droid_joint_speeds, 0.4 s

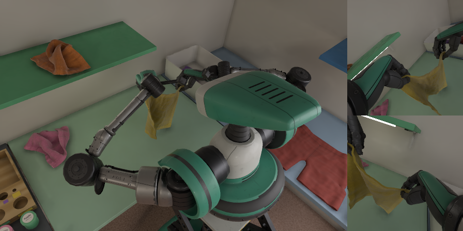R joints 95 82 -77 140 63 -50 70, 459 -146 247, 18 42 -89, 97 6 23, 1, tips 17 42 122, 21 58 125, 4 58 125, -12 54 122, -28 56 109. L joints 88 42 -54 129 59 -82 54, 461 18 323, 22 -21 -95, -87 40 -29, 0, tips 15 -37 125, 21 -50 126, 4 -49 126, -13 -47 122, -28 -49 109. Torso joints 214. Base. Camera -160 515 1015, 48 -50 -72, -65 -76 9

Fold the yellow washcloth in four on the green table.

[0.17, -0.11, 0.13, 0.04, 0.05, -0.48, -0.29, 1.00, 0.000, 0.000, 0.000, 0.000, 0.000, 0.000, 0.000, 0.000, 0.000, 0.000, 0.000, 0.000, 0.000, 0.000, 0.000, 0.05, -0.13, -0.20, 0.10, -0.30, -0.35, 0.37, 1.00, 0.000, 0.000, 0.000, 0.000, 0.000, 0.000, 0.000, 0.000, 0.000, 0.000, 0.000, 0.000, 0.000, 0.000, 0.000, 0.000, 0.000, 0.000, 0.000]
